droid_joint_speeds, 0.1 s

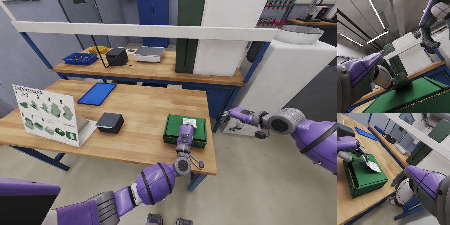R joints 44 66 -51 107 67 -36 0, 464 -239 173, 14 10 -98, 81 56 17, 31, tips 15 24 124, 21 70 125, 4 70 125, -12 70 121. L joints 17 7 -55 87 90 50 -73, 461 -58 133, 84 -14 -53, -54 -5 -84, 0, tips 17 -42 122, 17 -51 124, 6 -45 63, -10 -44 56. Torso joints 531. Base. Head 7 47. Camera 93 10 626, 67 9 -73, 13 -99 0

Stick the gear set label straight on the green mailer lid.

[0.21, -0.21, -0.10, -0.22, 0.37, -0.16, -0.57, 0.67, 0.000, 0.000, 0.000, 0.000, 0.000, 0.000, 0.000, 0.013, -0.005, 0.000, 0.010, 0.000, 0.00, 0.00, -0.02, -0.05, -0.04, 0.02, 0.07, 1.00, 0.000, 0.000, 0.000, 0.000, 0.000, 0.000, 0.000, 0.000, 0.000, 0.000, 0.000, 0.000, 0.000, 0.000, 0.000, 0.00, 0.00, 0.00]
